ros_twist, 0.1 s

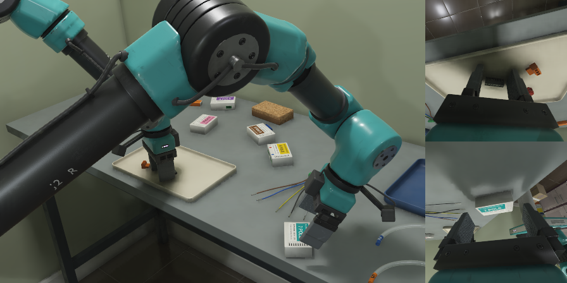R 582 -460 836, -25 43 -87, -88 -48 1, 94. L 630 -43 799, 1 0 -100, 47 88 0, 47. Camera -93 -788 1405, 69 56 -46, 59 -80 -8

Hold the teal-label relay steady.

right_twist: {linear: {x: 0.000, y: 0.000, z: 0.000}, angular: {x: 0.01, y: -0.01, z: 0.04}}
right_gripper: {position: 0.094}
left_twist: {linear: {x: 0.000, y: 0.000, z: 0.000}, angular: {x: 0.00, y: 0.00, z: 0.00}}
left_gripper: {position: 0.047}
